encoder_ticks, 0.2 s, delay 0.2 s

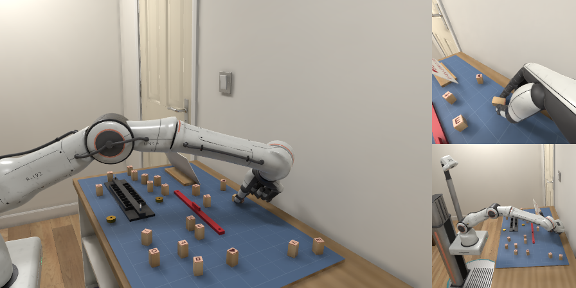R joints 12 57 48 26 87 -71, 798 67 40, -30 50 -81, 86 52 0, 4, tips 21 47 176, 23 83 178, 9 62 96, -14 58 85, -30 57 77. Torso joints 359. Base. Camera 286 -806 489, 41 87 -26, 91 -42 3
2180,2692,2599,2347,3037,1240,4,21,47,176,23,83,178,9,62,96,-14,58,85,-30,57,77,359,0,0,2048

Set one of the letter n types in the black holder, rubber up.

2127,2479,2817,2302,2791,1272,0,22,58,173,24,71,175,9,62,90,-15,59,81,-30,59,73,359,0,0,2048
